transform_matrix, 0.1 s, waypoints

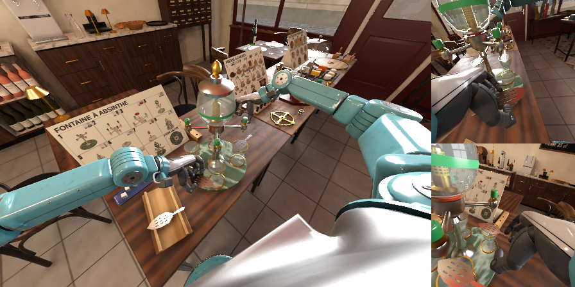R 544 -338 179, -18 47 -87, 93 38 1, 25, tips 16 19 107, 17 75 108, 6 43 74. L 376 -92 136, -39 -31 -87, -65 76 2, 21, tips 17 -21 107, 17 -71 108, 6 -44 67. Base. Camera 149 -36 573, 60 -30 -74, -45 -89 0
right matrix: -0.333 0.925 -0.181 0.544 0.799 0.379 0.467 -0.338 0.501 0.011 -0.865 0.179; gripper: 0.025; thumb: 0.016 0.019 0.107; index: 0.017 0.075 0.108; middle: 0.006 0.043 0.074
left matrix: -0.655 -0.645 -0.394 0.376 -0.569 0.763 -0.306 -0.092 0.498 0.024 -0.867 0.136; gripper: 0.021; thumb: 0.017 -0.021 0.107; index: 0.017 -0.071 0.108; middle: 0.006 -0.044 0.067
base: 0.000 0.000 0.000

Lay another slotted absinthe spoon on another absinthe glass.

right matrix: -0.329 0.927 -0.177 0.544 0.802 0.374 0.466 -0.338 0.498 0.011 -0.867 0.179; gripper: 0.027; thumb: 0.016 0.019 0.106; index: 0.016 0.075 0.108; middle: 0.006 0.044 0.073
left matrix: -0.546 -0.768 -0.335 0.381 -0.673 0.640 -0.370 -0.103 0.498 0.023 -0.867 0.140; gripper: 0.006; thumb: 0.018 -0.024 0.106; index: 0.018 -0.066 0.106; middle: 0.006 -0.044 0.066
